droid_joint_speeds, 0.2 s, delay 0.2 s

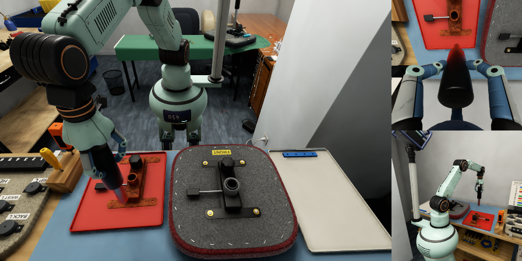R joints 13 34 69 1 72 -75, 579 -138 311, 1 -1 -100, 49 87 0, 41, tips 0 -29 146, 24 14 146, -25 15 146. Torso joints 312. Base. Camera 863 74 679, -73 2 -68, 2 100 1

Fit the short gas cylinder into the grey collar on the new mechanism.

[-0.43, -0.19, 0.21, -0.04, -0.02, 0.44, 0.82, 0.000, 0.000, 0.000, 0.000, 0.000, 0.000, 0.000, 0.000, 0.000, 0.000, 0.000, 0.000, 0.00]
